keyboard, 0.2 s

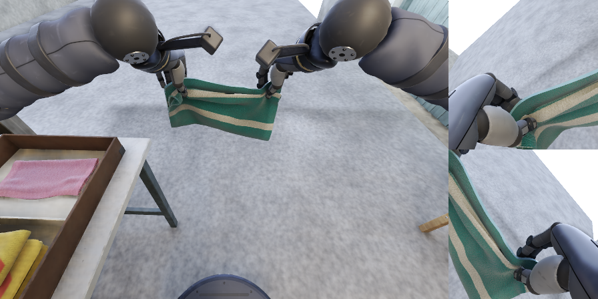R 104 245 395, -2 98 21, -34 -20 92, 1, tips 14 43 124, 24 58 125, 9 60 124, -10 43 56, -22 42 51. L -101 244 403, 1 98 21, 0 21 -98, 2, tips 21 -41 124, 19 -60 126, 3 -55 126, -13 -51 122, -28 -53 110. Base. Head 0 49. Camera 486, 0 75 66, 100 0 0

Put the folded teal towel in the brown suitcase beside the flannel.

R> x1 L> x2 B 27 0 0.0
